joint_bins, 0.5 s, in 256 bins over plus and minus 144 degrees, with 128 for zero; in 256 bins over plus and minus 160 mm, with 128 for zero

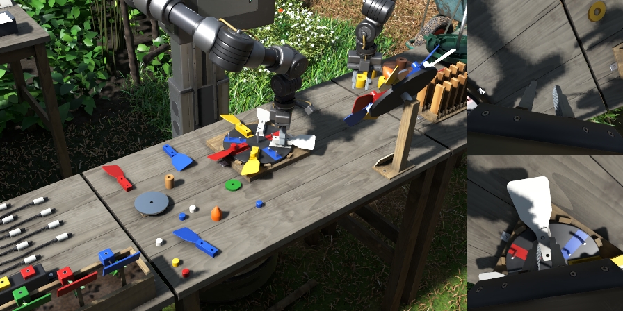R joints 80 -13 -116 87 -66 -9 -41, 389 62 57, 0 0 -100, 78 -62 0, 19. L joints 99 64 -125 129 -66 -14 -68, 350 400 145, 0 0 -100, 62 78 0, 33. Torso joints 882. Base. Camera 1664 -814 1119, -71 38 -59, 48 88 0

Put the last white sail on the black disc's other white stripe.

127 128 127 127 129 128 127 0 128 128 128 128 128 128 128 76 128 128 128 128
